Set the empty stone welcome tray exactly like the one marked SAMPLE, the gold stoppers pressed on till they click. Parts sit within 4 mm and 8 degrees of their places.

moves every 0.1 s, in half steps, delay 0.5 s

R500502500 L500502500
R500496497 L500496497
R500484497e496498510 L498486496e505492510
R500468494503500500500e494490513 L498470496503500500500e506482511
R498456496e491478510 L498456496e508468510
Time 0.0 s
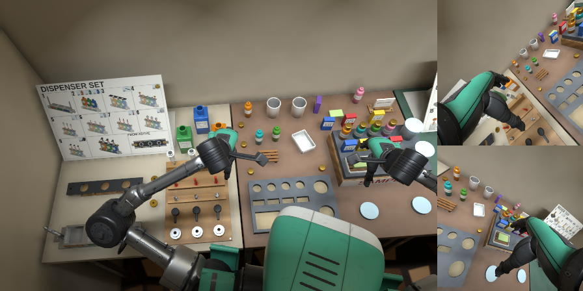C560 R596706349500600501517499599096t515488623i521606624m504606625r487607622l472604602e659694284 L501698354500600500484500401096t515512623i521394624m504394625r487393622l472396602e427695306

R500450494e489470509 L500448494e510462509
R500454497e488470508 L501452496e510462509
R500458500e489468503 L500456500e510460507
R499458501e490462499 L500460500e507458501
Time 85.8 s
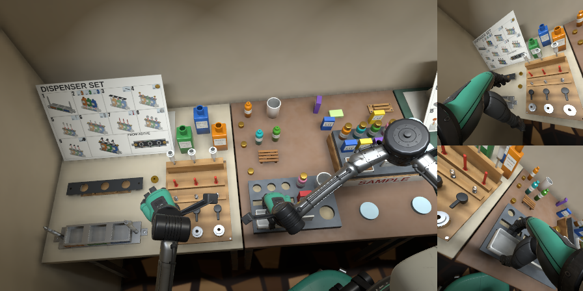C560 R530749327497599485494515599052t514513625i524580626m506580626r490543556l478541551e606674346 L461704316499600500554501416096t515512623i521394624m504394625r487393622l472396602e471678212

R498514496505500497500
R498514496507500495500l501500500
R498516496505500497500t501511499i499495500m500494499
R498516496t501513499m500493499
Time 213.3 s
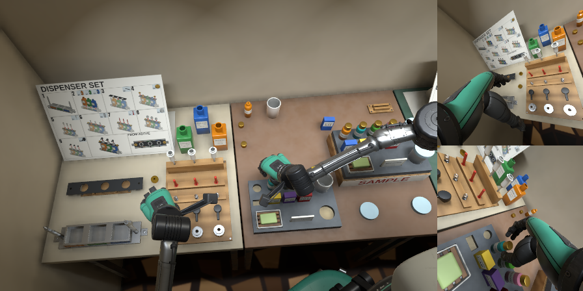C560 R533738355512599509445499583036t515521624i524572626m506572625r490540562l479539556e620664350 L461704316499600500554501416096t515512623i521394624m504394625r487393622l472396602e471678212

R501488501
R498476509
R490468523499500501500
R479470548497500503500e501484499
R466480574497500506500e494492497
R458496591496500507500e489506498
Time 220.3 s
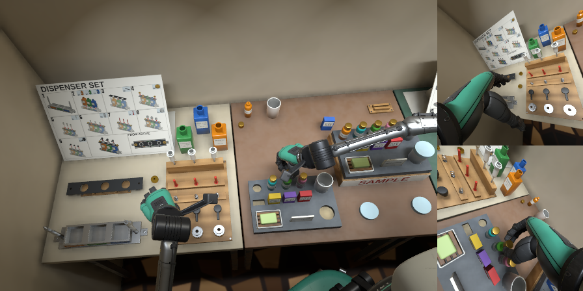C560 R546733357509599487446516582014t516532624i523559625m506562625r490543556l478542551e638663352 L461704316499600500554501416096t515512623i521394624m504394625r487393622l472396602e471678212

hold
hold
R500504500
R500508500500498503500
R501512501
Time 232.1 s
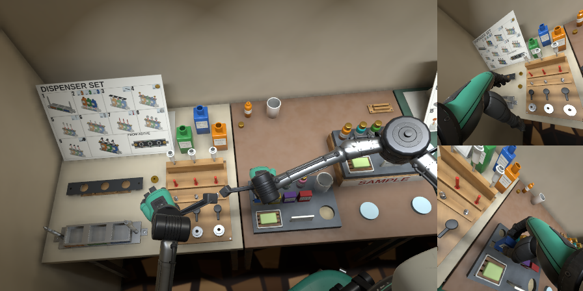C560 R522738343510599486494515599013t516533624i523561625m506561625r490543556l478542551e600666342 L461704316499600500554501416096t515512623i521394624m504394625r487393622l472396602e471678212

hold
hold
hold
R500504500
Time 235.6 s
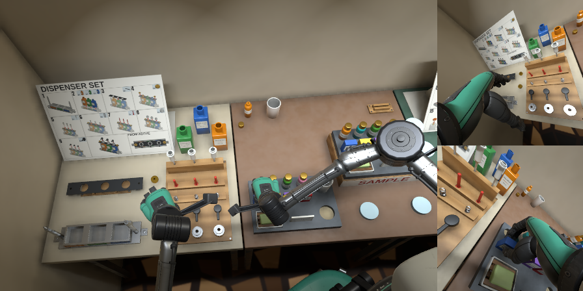C560 R522747342500600502492498600017t515531624i524562625m506563625r490543556l478542551e599668341 L461704316499600500554501416096t515512623i521394624m504394625r487393622l472396602e471678212

Rl501498506
Rr500499505
R500496500r500500502l501500504
R500484500t500499500r500500502l500500502
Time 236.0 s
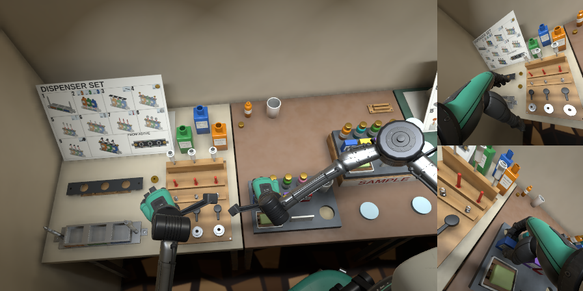C560 R522747342500600502492498600022t515529624i524565625m506566625r490542557l478542551e599668341 L461704316499600500554501416096t515512623i521394624m504394625r487393622l472396602e471678212

R500464500
R500446500
R500430500e511458502
R500420500e511450499
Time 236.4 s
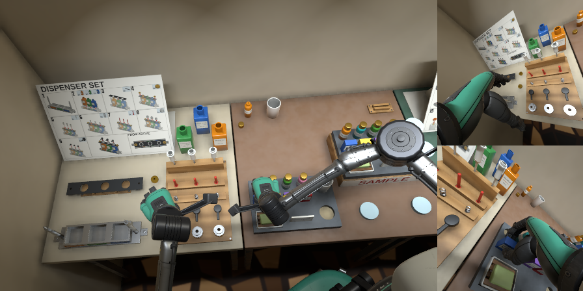C560 R522747342500600502492498600023t515528624i524566625m506566625r490540564l479539557e599668341 L461704316499600500554501416096t515512623i521394624m504394625r487393622l472396602e471678212

R500418500
R500422500
R500436500
R500454500
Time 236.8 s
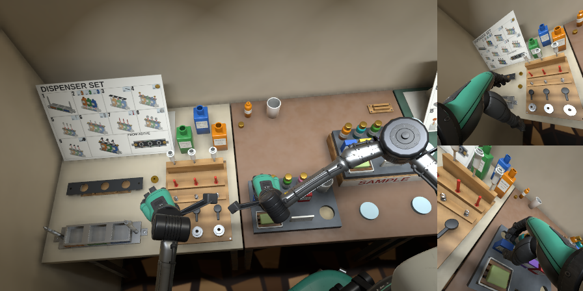C560 R522741342500600502492498600024t515527624i524566625m506566625r490540566l479539559e600665342 L460704316499600500554501416096t515512623i521394624m504394625r487393622l472396602e471678212

R500474500
R500490500
hold
hold
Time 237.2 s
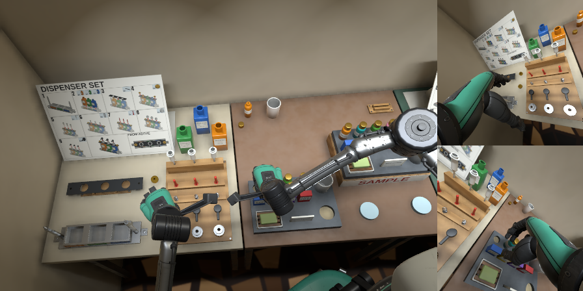C560 R522724342500600502492498600024t515527624i524566625m506566625r490540566l479539559e603657342 L461704316499600500554501416096t515512623i521394624m504394625r487393622l472396602e471678212

hold
B501503500
B504511501
B509524501
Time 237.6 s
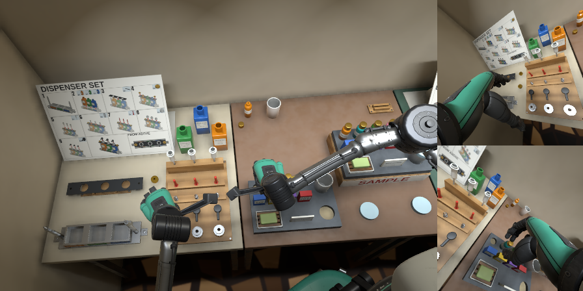C560 R522717342500600502492498600024t515527624i524566625m506566625r490540566l479539559e604654342 L461704316499600500554501416096t515512623i521394624m504394625r487393622l472396602e471678212

R493504499 B515537502
B519548503
B522556504
B523561504
B524562504
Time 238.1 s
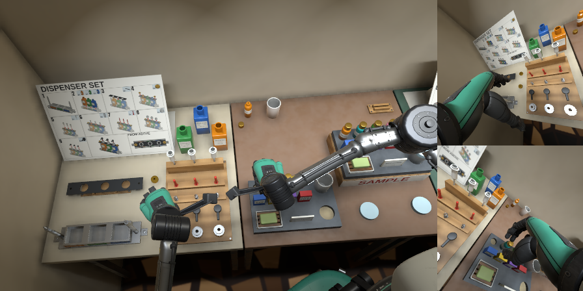C560 R521717342500600502492498600024t515527624i524566625m506566625r490540566l479539559e602654342 L460704316499600500554501416096t515512623i521394624m504394625r487393622l472396602e469678211

B523561504
B522557503
B519550503
B516540502
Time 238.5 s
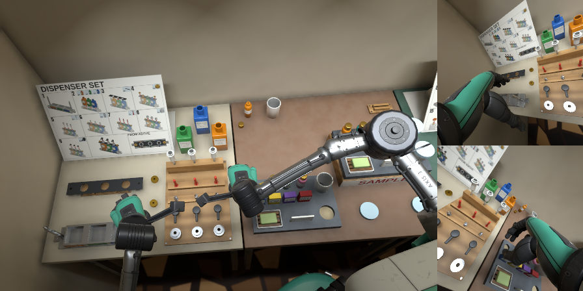C560 R501718337500600502491498600024t515527624i524566625m506566625r490540566l479539559e583654338 L439704311499600500555501416096t515512623i521394624m504394625r487393622l472396602e451678207

B511528502
B506515501
hold
hold
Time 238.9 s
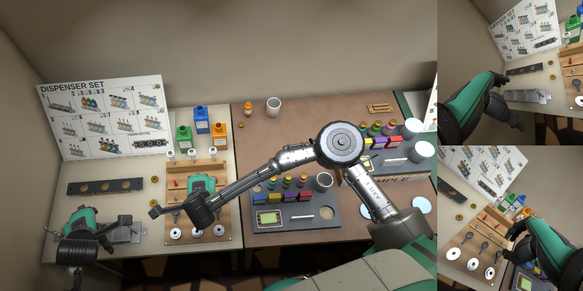C560 R474718331500600502490498599024t515527624i524566625m506566625r490540566l479539559e556654333 L413704304499600500556501417096t515512623i521394624m504394625r487393622l472396602e426678200

hold
hold
hold
R499492499t500496500i500505500m500504500 L499496499
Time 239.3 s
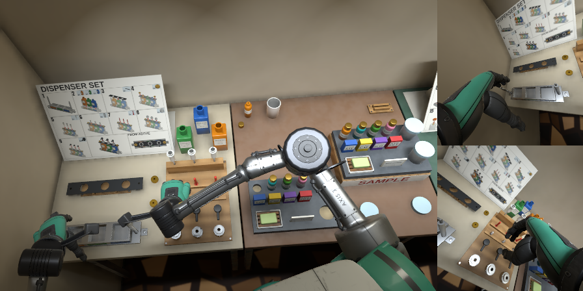C560 R460718328501600502489498599024t515527624i524566625m506566625r490540566l479539559e543654330 L399705300500600500556500417096t515512623i521394624m504394625r487393622l472396602e413678196

R503478503t500491500i500510500m500509500 L500488497
R511456515 L492484490
R516442530500498500500i500505500 L478488480
R528434552500496500500 L459492468
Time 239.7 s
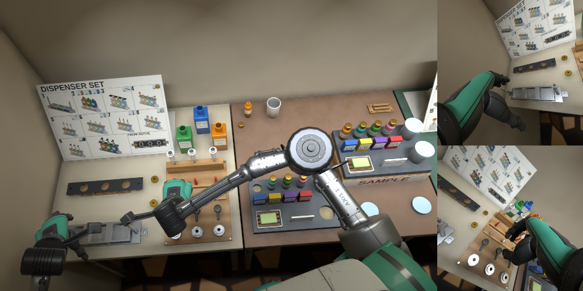C560 R461717328500600502489498599024t515527624i524566625m506566625r490540566l479539559e543654330 L400704301499600500556501417096t515512623i521394624m504394625r487393622l472396602e413678196

R538434572500496500500e562466515 L450500460
R546440587500496500500 L453508463
R548448594500494500500 L464514471
R551458596500494500500 L479516484
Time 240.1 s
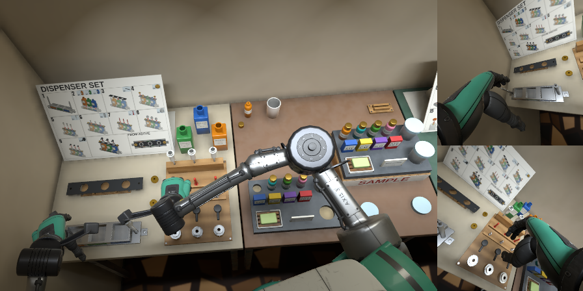C560 R461713329500600502489498599039t515520624i524574625m506574625r490540566l479539559e544653330 L399702300499600500556501417096t515512623i521394624m504394625r487393622l472396602e413677196

R551464599500494500500 L493516493
R552470601500494500500e559500510 L499512499
R554474602500494500500e557498505
R554478602500494500500e550502504
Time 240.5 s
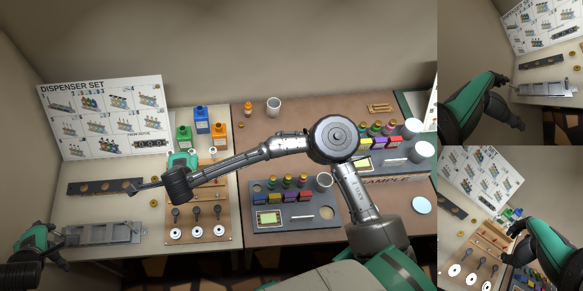C560 R468699342500600502487498599042t515518624i524576625m506575625r490540566l479539559e556647333 L390701293499600500556501417096t515512623i521394624m504394625r487393622l472396602e414676190

R554482602e545506503 L501502499501500499500
R555490603500496500500e537510504
R555498603500494500500e533510502
R554504605500494500500
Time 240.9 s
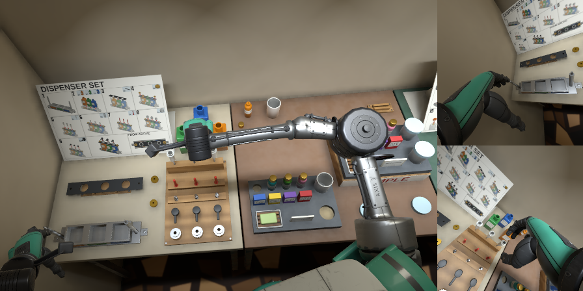C560 R479691362500600502482498598042t515518624i524576625m506575625r490540566l479539559e569648336 L388704291499600500556501417096t515512623i521394624m504394625r487393622l472396602e414676188

R552506603501494501500
R552516603501494501500
R552524601501494501500
R551536599501494501500
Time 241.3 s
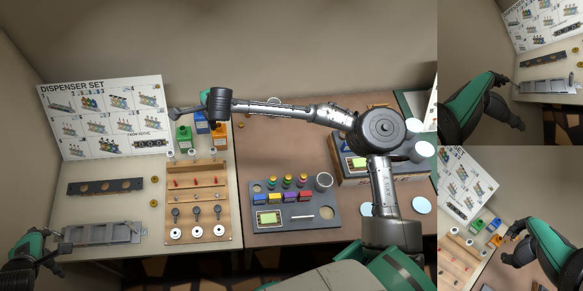C560 R490687382500600501479499598042t515518624i524576625m506575625r490540566l479539559e578649337 L388704291500600501556501417096t515512623i521394624m504394625r487393622l472396602e414676187

R549546595501494501500
R544562588e478526507
R540576579500496500500
R533590565 L500502500
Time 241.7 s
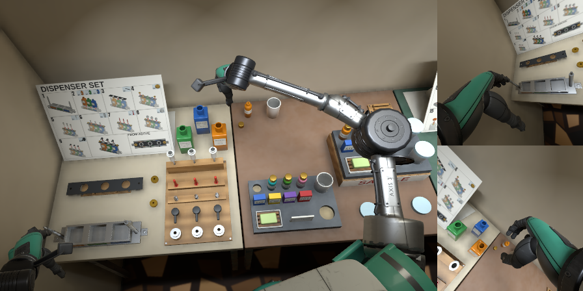C560 R501688403500600501474499597042t515518624i524576625m506575625r490540566l479539559e582653338 L388704291500600501556501417096t515512623i521394624m504394625r487393622l472396602e414676187

R525604550501498501500
R516612533501498501500
R507614519
R502606507
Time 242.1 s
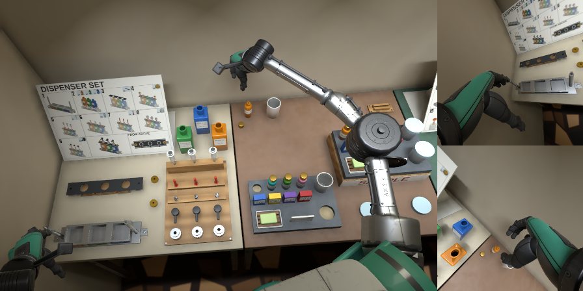C560 R512697423500600500471500596042t515518624i524576625m506575625r490540566l479539559e579659340 L388704291500600501556501417096t515512623i521394624m504394625r487393622l472396602e414676187

R499588501 L500502500
R499562499
R499540499
R500524497
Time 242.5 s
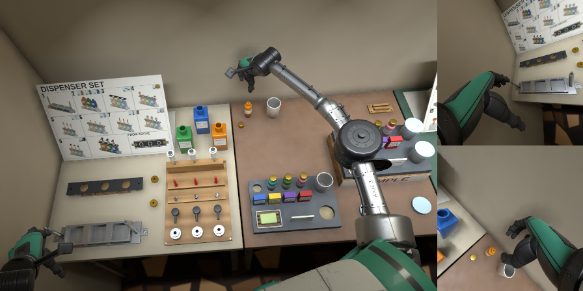C560 R518716434500600500469500595042t515518624i524576625m506575625r490540566l479539559e574668341 L388704291500600501556501417096t515512623i521394624m504394625r487393622l472396602e414676187

R499512499e500494500
R500506500
hold
R500504500
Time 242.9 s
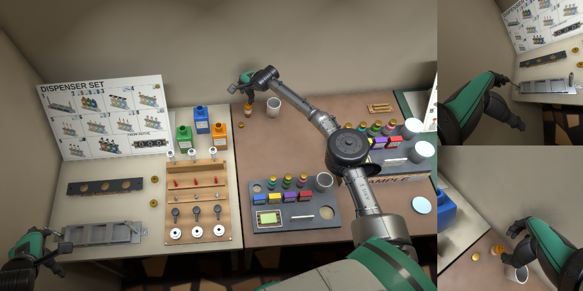C560 R518733435500600501468500595042t515518624i524576625m506575625r490540566l479539559e571677340 L388704291500600501556501417096t515512623i521394624m504394625r487393622l472396602e414676187

hold
hold
hold
hold
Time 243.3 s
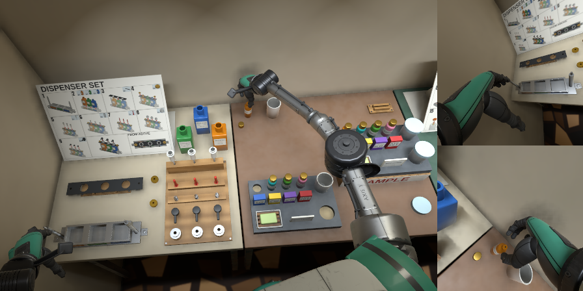C560 R518736435500600501468499595042t515518624i524576625m506575625r490540566l479539559e571677340 L388704291500600501556501417096t515512623i521394624m504394625r487393622l472396602e414676188

hold
hold
L500504500
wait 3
R504518498t500503500i500497500m500497500
R505534497t501504500i500498500m500498500
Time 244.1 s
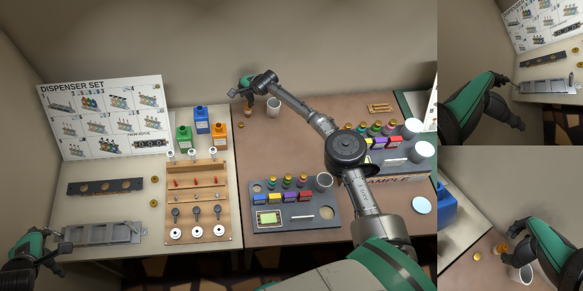C560 R518736435500600501468499595042t515518624i524576625m506575625r490540566l479539559e571677340 L388704291500600501556501417096t515512623i521394624m504394625r487393622l472396602e414676188

R505542497t501508499i500496499m500496499r500500498l500500498
R503536500t500501500i500499500m500499500r499500500l500500501
R501530501t500504500i500497500m500497500r500500499l501500500
R500524500t500498501i500500501m500500501r500500501l500500501
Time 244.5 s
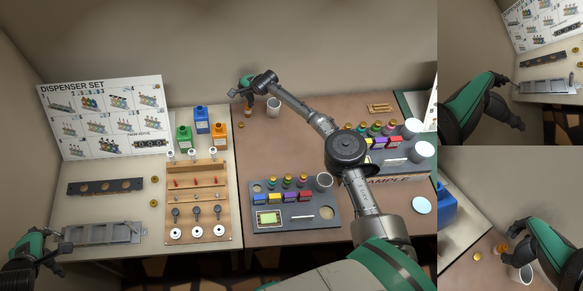C560 R518736435500600501468499595042t515518624i524576625m506575625r490540566l479539559e571677340 L388705291500600501556501417096t515512623i521394624m504394625r487393622l472396602e414676188

R500518500
R500512500i500501500m500501500
R500508500
hold
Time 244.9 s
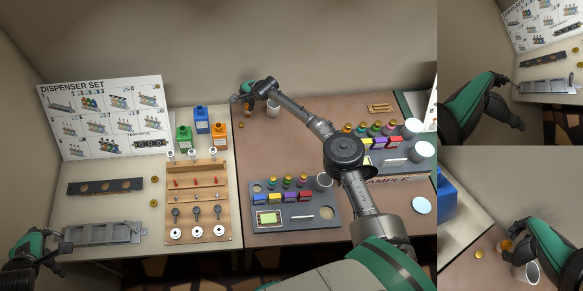C560 R519744434500600501468499595034t515523624i524572625m506572625r490540565l478539559e571681340 L388704291500600501556501417096t515512623i521394624m504394625r487393622l472396602e414676188

hold
hold
Rt500506500i500495500m500495500
hold
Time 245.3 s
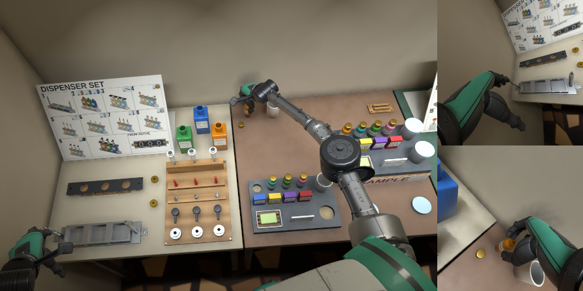C560 R519747434500600501468499595034t515522625i524572626m506572626r490540566l478539559e569683340 L388704291500600501556501417096t515512623i521394624m504394625r487393622l472396602e414676188

Ri500495500m500495500
Rt500505500i500495500m500495500
Rt500503499i500498499m500498499
Rt500508498i499497499m500496498r500500498l501501498
Rt501513496i499496498m500494497r500500497
Ri499496499l501501497
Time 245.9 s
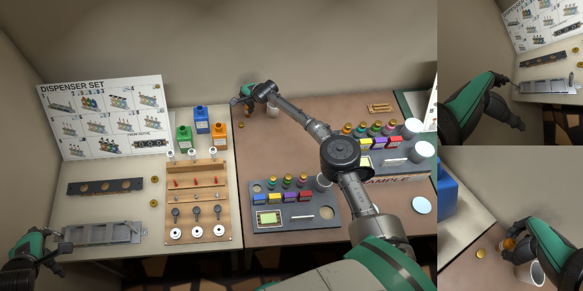C560 R519747434500600501468499595027t515526625i524569625m506568625r490540566l478539559e569683340 L388704291500600501556501417096t515512623i521394624m504394625r487393622l472396602e414676188

Ri500495499m499493498r500500497
Rt500507499i500497500m499495499r500500497l500500498
Rt500507498l500500498
Rm500495498r500500497l500500498
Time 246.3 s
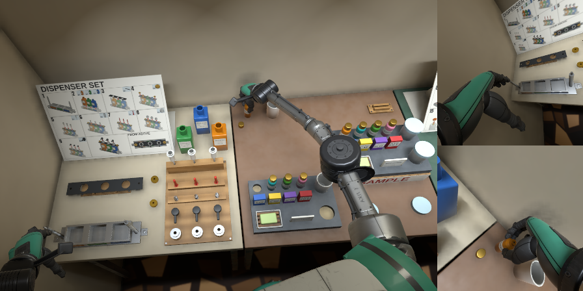C560 R519747434500600501468499595022t516528624i524565625m506567625r490540565l478539559e569683340 L388704291500600501556501417096t515512623i521394624m504394625r487393622l472396602e414676188

R500496500l500501498
R500488500
R501472490500498500500r500501498l500501498
R500456473499494499500
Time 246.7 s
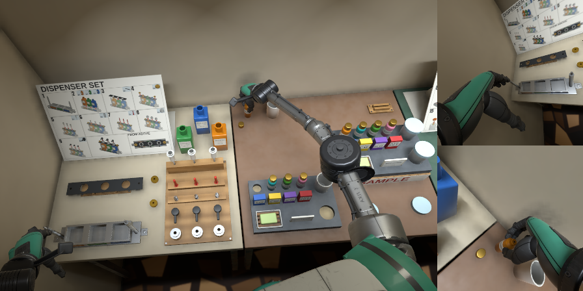C560 R519747434500600501468499595021t516530624i524565625m506567625r490540562l479540556e569683340 L388704291500600501556501417096t515512623i521394624m504394625r487393622l472396602e414676188

R503446449499490499500
R503448422497486497500t500510498i499496499m500494498r500501499l500501499e592448499
R506456401496482496500t500511497
R504466391494478497500m500493498r499501499
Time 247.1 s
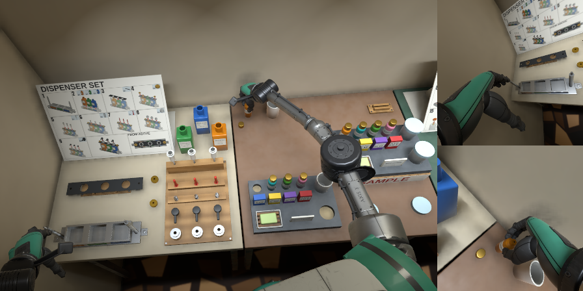C560 R519746434500600501468499595021t516529624i524565625m506566625r490540559l479541553e570682340 L388705291500600501556501417096t515512623i521394624m504394625r487393622l472396602e414676188

R505478386493478496500t500512497i499495499r499501499l500500499
R504484388493478496500
R504488385493478496500r500501499
R504494385493478496500e554488479
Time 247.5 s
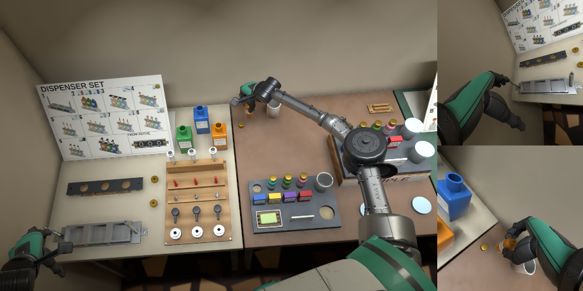C560 R519737425501600500463500593021t516529624i524564625m506566625r490541557l478541552e584675341 L388705291500600501556501417096t515512623i521394624m504394625r487393622l472396602e414676188

R504498385493476496500e548492479
R504502385493476496500e543494479
R504510385493478496500
R502516387493478496500
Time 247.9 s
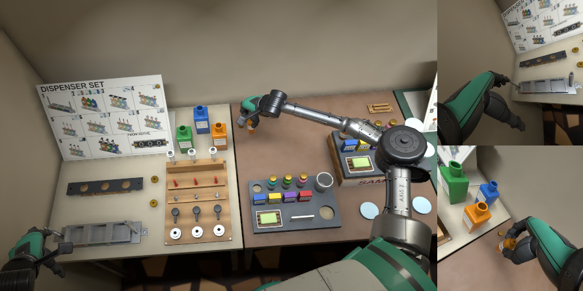C560 R519731403504600498450504586021t515530624i523564625m506567625r490542556l478542551e601670337 L388705291500600501556501417096t515512623i521394624m504394625r487393622l472396602e414676187

R504528396493480496500
R504532415494484497500
R503534443496488499500
R500532470t500508498i500497499m500494498
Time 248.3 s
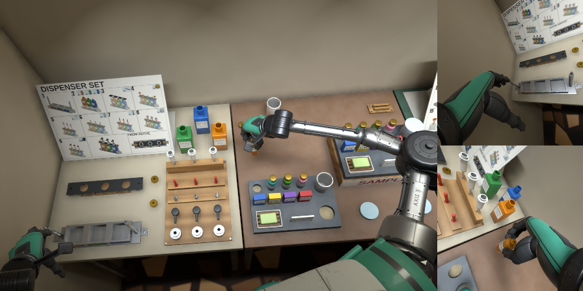C560 R520730380507600495437508577021t515530624i523564625m506567625r490543556l478542551e611669333 L388705291500600501556501417096t515512623i521394624m504394625r487393622l472396602e414676188

R499526489499498499500
R498518496
hold
R500504500
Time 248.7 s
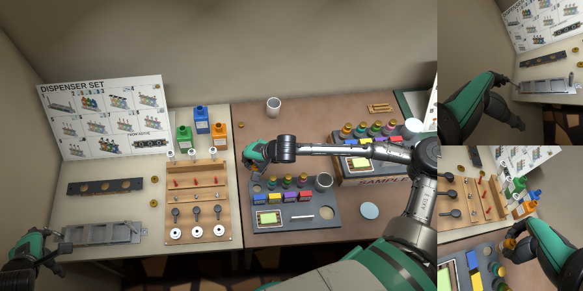C560 R521734360509599493428512568021t515530624i523564625m506567625r490543556l478542551e617671329 L388704291500600501556501417096t515512623i521394624m504394625r487393622l472396602e414676188

hold
hold
hold
hold
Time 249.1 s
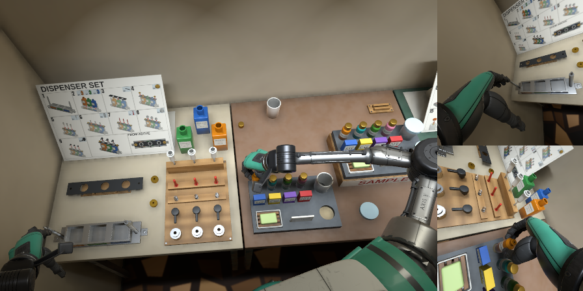C560 R521739355510599492426513566021t515529624i524564625m506567625r490543556l478542551e617672329 L388704291500600501556501417096t515512623i521394624m504394625r487393622l472396602e414676188

R500504500
R501508499
R503512497499500501500
R503514497
R503514500
R500510500
R499506501
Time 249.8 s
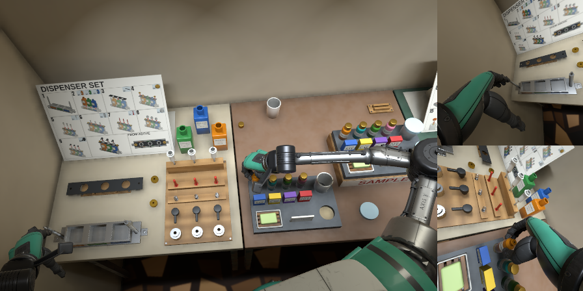C560 R521740356510599492426513566021t515529624i524564625m506567625r490543556l478542551e617672330 L388704291500600501556501417096t515512623i521394624m504394625r487393622l472396602e414676187

R496504502
R496504504
R497504503501500501500
R501504499504500504500
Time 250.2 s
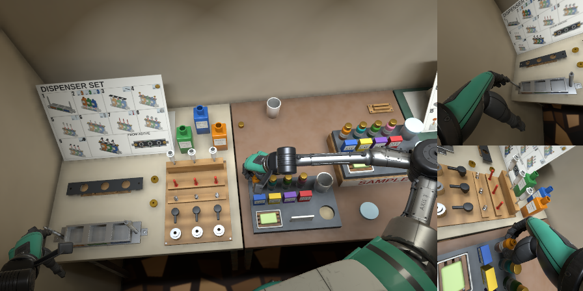C560 R521742355510599491426513566021t515529624i524564625m506567625r490543556l478542551e617673329 L388704291500600501556501417096t515512623i521394624m504394625r487393622l472396602e414676187

R504506496506500505500
R507510495506500508500
R508512494508500510500
R508512494509500511500
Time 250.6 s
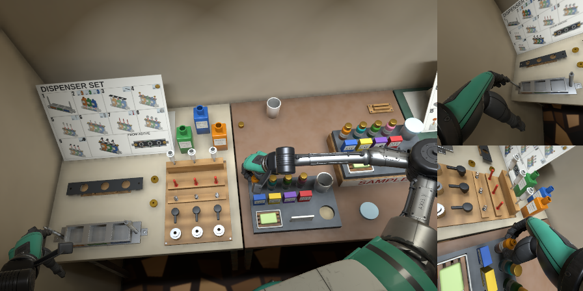C560 R520743356510599491426513566021t515529624i524564625m506567625r490543556l478542551e616673330 L388704291500600501556501417096t515512623i521394624m504394625r487393622l472396602e414676187

R507512493508500510500
R505512494506500508500
hold
R501504499
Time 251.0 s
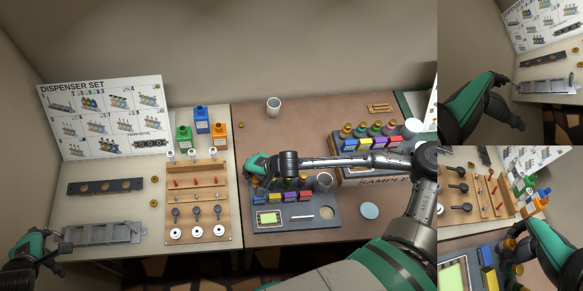C560 R521744355505600495425507566021t515529624i524564625m506567625r490543556l478542551e618673328 L388704291500600501556501417096t515512623i521394624m504394625r487393622l472396602e414676187

R500504500
hold
hold
Rt501508498
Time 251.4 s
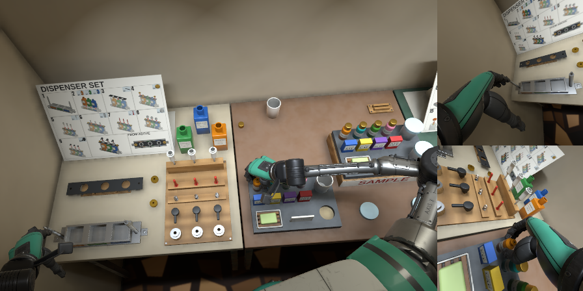C560 R522746354499600500425499566021t515529624i524564625m506567625r490543556l478542551e622675326 L388704291500600501556501417096t515512623i521394624m504394625r487393622l472396602e414676187

Rt500504499i500499500m500497499
Rt500499500i500501500m500501500
hold
Rt500499500i500502500m500502500
Rt500498500i500503500m500502500
Rt500497500i500504500m500504500
Rt500494500i500506500m500505500r500499502l500499501
Rm500503500r500498506l501498505
Rt500496500r500499505l501498504
Rr500499503l501498506
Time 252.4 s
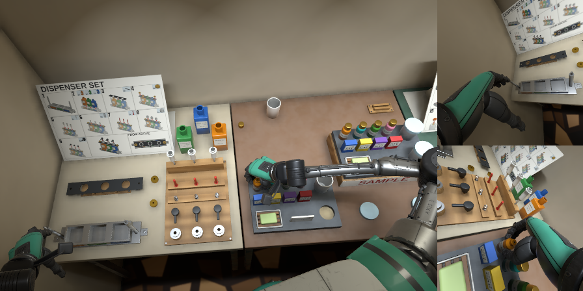C560 R522746354499600501425499566024t515528624i524565625m506568625r490543556l478542551e622675325 L388704291500600501556501417096t515512623i521394624m504394625r487393622l472396602e414676187

Rr500498503
Rr500498503l500500504
R500496500r500499503l500500502
R500486500
